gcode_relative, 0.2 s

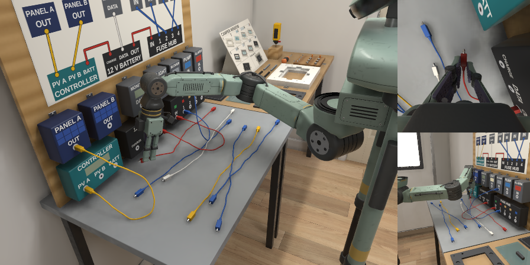R 779 154 68, 12 19 -97, 88 -47 1, 12. Base. Camera 174 795 648, 45 -73 -51, -87 -49 -6

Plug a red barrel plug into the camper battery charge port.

G91 G1 X-9.3 Y-10.1 Z3.1 A0.5 B-0.3 C-12.6 S0.1
